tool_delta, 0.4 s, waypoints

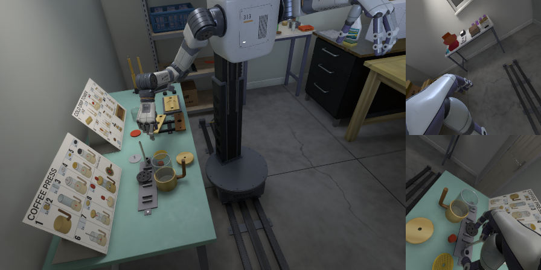R -256 613 794, 0 100 -2, -3 -2 -100, 41, tips 14 8 119, 15 85 119, 6 43 75, -10 40 66, -21 39 60. L 400 232 637, 0 100 0, -43 0 90, 96, tips 15 12 123, 21 -106 124, 4 -106 125, -13 -107 122, -28 -104 102. Base. Camera 776, -5 63 78, 100 8 0

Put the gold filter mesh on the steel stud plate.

R487463583500500505501t501500499i500500500m500500500r501500500l500500499 L500500500 B500500500
